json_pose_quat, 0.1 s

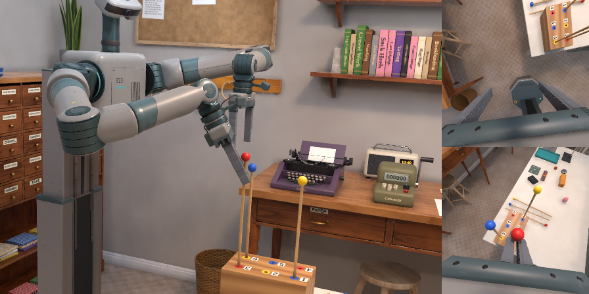R 663 -219 364, 47 17 -87, 34 -94 1, 7. L 509 118 404, 0 0 -100, 0 -100 0, 128. Camera 1140 -1490 705, -39 90 -19, 91 41 5
{"right": {"position": [0.663, -0.219, 0.364], "rotation": [0.042, -0.951, -0.169, -0.254], "gripper": 0.007}, "left": {"position": [0.509, 0.118, 0.404], "rotation": [0.001, -1.000, 0.000, 0.001], "gripper": 0.128}}

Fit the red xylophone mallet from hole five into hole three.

{"right": {"position": [0.662, -0.219, 0.329], "rotation": [0.042, -0.951, -0.169, -0.255], "gripper": 0.000}, "left": {"rotation": [0.000, -1.000, 0.000, 0.000]}}
